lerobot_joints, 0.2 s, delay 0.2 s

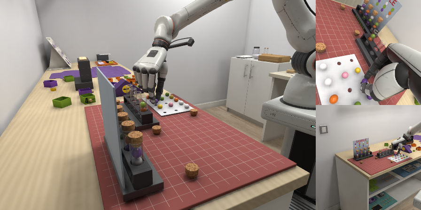R joints 41 28 90 28 63 -109, 617 -299 43, 2 1 -100, 90 44 2, 2, tips 21 49 176, 22 83 178, 9 62 94, -14 58 83, -30 58 75. Torso joints 427. Camera 1007 302 277, -52 -78 -35, -83 56 -2
{"j1.pos": 40.7, "j2.pos": 28.1, "j3.pos": 90.2, "j4.pos": 27.6, "j5.pos": 63.4, "j6.pos": -108.9, "grip.pos": 1, "thumb_x.pos": 21.4, "thumb_y.pos": 49.3, "thumb_z.pos": 176.4, "index_x.pos": 22.5, "index_y.pos": 82.8, "index_z.pos": 177.5, "middle_x.pos": 9.4, "middle_y.pos": 62.4, "middle_z.pos": 93.8, "ring_x.pos": -13.6, "ring_y.pos": 58.1, "ring_z.pos": 83.0, "little_x.pos": -30.3, "little_y.pos": 58.1, "little_z.pos": 75.2, "t1.pos": 427.3}

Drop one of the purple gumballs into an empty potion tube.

{"j1.pos": 37.2, "j2.pos": 27.1, "j3.pos": 82.3, "j4.pos": 21.6, "j5.pos": 69.1, "j6.pos": -101.1, "grip.pos": 0, "thumb_x.pos": 22.5, "thumb_y.pos": 58.2, "thumb_z.pos": 173.9, "index_x.pos": 24.0, "index_y.pos": 74.3, "index_z.pos": 174.8, "middle_x.pos": 9.4, "middle_y.pos": 63.5, "middle_z.pos": 89.1, "ring_x.pos": -14.8, "ring_y.pos": 60.3, "ring_z.pos": 80.3, "little_x.pos": -30.2, "little_y.pos": 58.9, "little_z.pos": 73.2, "t1.pos": 427.3}
